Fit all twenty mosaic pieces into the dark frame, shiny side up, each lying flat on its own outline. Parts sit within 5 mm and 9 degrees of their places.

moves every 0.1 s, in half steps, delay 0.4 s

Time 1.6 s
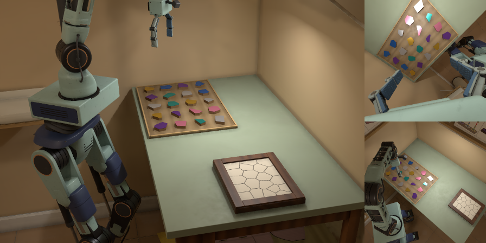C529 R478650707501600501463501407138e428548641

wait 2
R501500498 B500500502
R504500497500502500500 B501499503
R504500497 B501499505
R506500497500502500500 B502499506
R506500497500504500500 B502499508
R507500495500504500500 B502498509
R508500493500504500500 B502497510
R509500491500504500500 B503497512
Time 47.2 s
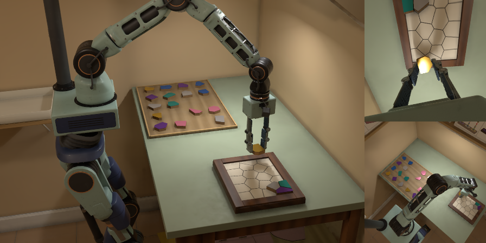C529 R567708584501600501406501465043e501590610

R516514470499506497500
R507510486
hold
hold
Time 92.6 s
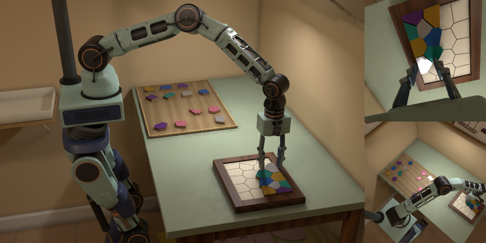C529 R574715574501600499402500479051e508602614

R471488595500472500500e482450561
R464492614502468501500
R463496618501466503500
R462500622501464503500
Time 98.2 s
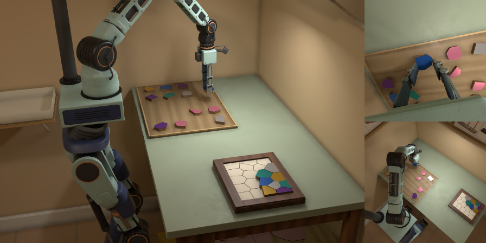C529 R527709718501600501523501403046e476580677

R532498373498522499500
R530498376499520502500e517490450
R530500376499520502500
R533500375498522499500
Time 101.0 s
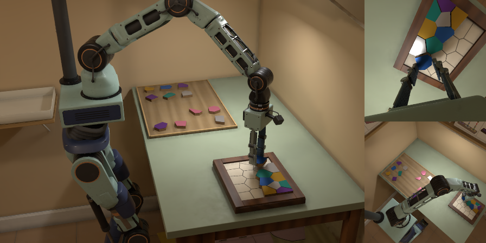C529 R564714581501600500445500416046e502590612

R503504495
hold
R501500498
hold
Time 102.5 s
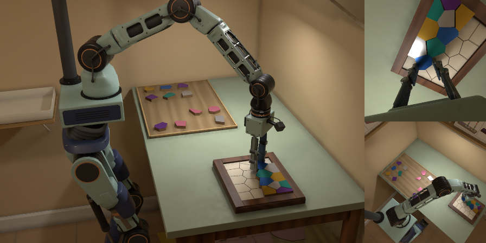C529 R564718580500600500445500416046e503593611

R500474500
R498464508500498500515
R494468524500494500500
R489476551500486500500
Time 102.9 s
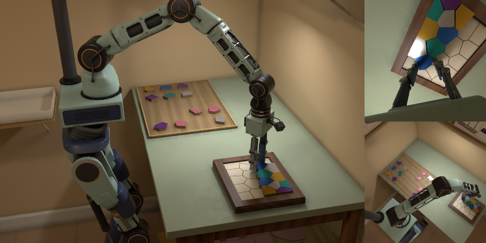C529 R564718580500600500445500416051e503592611

R480484582500476500500
R474488606499470502500
R471492618501466503500
R469496621502464501500
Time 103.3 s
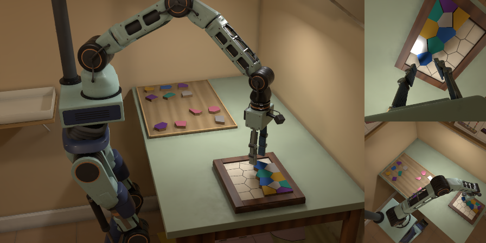C529 R563711584501600500448501415066e500586615

R470498619500466500500
R469500621500466500500
R470500624502464501500
R468500623501464503500
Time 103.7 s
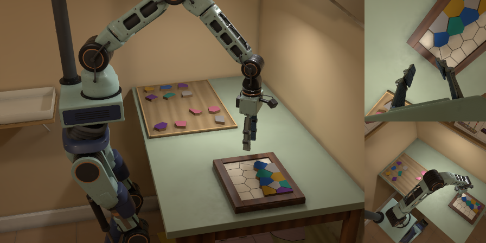C529 R558709607501600500469500405066e495578626

R471498622501464503500
R471500622502464501500
R470502624502466501500
R470504619500466500500
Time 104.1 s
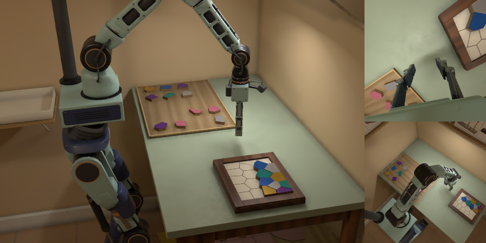C529 R551709634501600500496500400066e491574637

R471504622502466501500
R471506622502464501500
R469510621502464501500
R473514610501468498500
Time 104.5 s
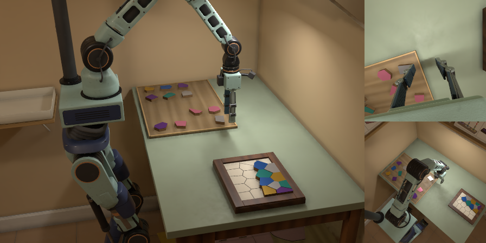C529 R544709661500600501522501403066e487573649

R475516595501474498500e492520550
R484518570503480499500e498520539
R491520543502488501500
R494516520502494501500
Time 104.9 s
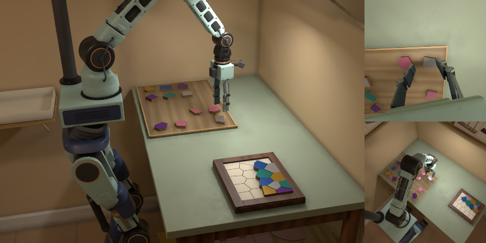C529 R537711687499600501547501412066e485576660

R498506508
hold
hold
hold
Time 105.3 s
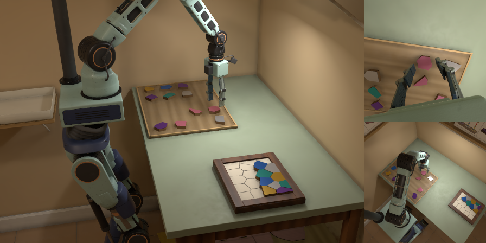C529 R534715700499600501558501419066e485580667

R500516500498498499496
R502532501499498497491
R502532501
R501522498
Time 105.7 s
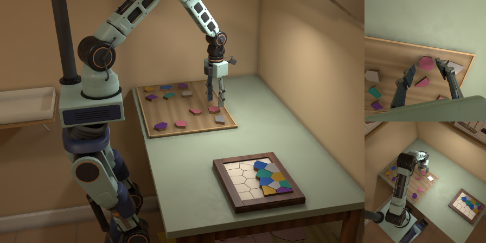C529 R534715701500600502559502419066e485580667

R499512497
R500504500
hold
R500500500500500500488
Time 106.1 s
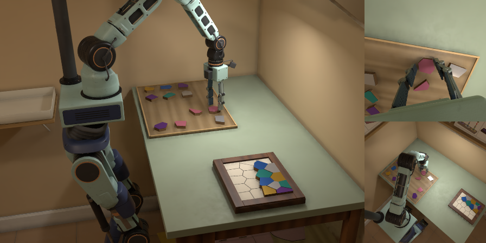C529 R534720701501600501559501420057e487584669

hold
hold
hold
R500498500
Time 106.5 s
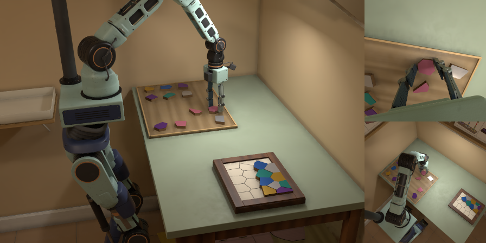C529 R534721701501600501559501420057e487584669

R500482500500500500495
R501466498
R501460489500508500500
R504462475499520502500
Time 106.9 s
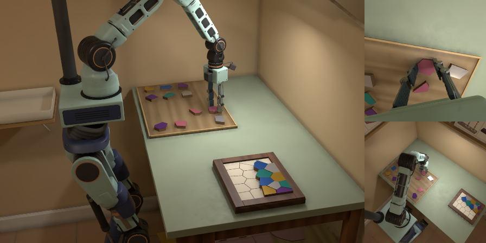C529 R534721701501600501559501420049e487584669

R508464450499540502500
R511470427500558500500
R513478414500568500500
R513486410499572502500
